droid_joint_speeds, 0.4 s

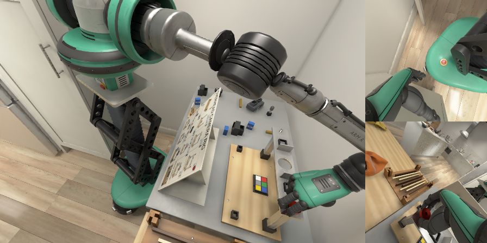R joints 62 98 -110 40 117 -98 156, -1 -749 1018, 0 -1 -100, -73 68 -1, 23, tips 16 28 124, 24 65 125, 5 67 125, -10 43 56, -22 41 51. L joints -1 8 -3 21 31 -27 -38, 70 270 516, -64 5 -76, -74 23 64, 96, tips 15 12 123, 21 -106 124, 4 -106 125, -13 -107 122, -28 -104 102. Torso joints 410. Base. Camera -311 -604 1484, 54 44 -72, 65 -76 3

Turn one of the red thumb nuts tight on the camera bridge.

[-0.08, -0.23, -0.33, -0.44, 0.55, -0.11, 0.05, 0.70, -0.003, -0.025, 0.005, 0.003, 0.019, 0.003, 0.000, 0.017, 0.003, 0.000, 0.000, 0.000, 0.000, 0.000, 0.000, 0.00, 0.00, 0.00, 0.00, 0.00, 0.00, 0.00, 0.00, 0.000, 0.000, 0.000, 0.000, 0.000, 0.000, 0.000, 0.000, 0.000, 0.000, 0.000, 0.000, 0.000, 0.000, 0.000, 0.000, 0.000, 0.000, 0.000]
